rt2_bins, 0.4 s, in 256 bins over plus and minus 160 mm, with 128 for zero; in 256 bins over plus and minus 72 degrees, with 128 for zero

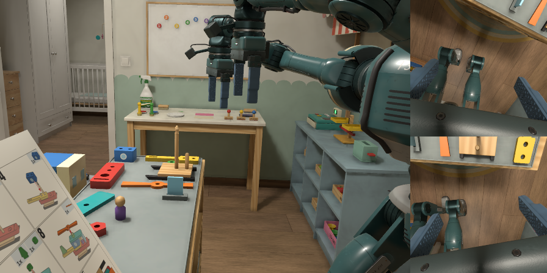R 421 -328 244, 1 -1 -100, 11 -99 1, 110. L 410 -74 297, 0 0 -100, 0 -100 0, 110. Base. Camera 620 688 391, -16 -96 -24, -99 15 3

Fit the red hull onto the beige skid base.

0 128 128 128 128 128 128 0 128 128 128 128 128 128 0 165 75 119
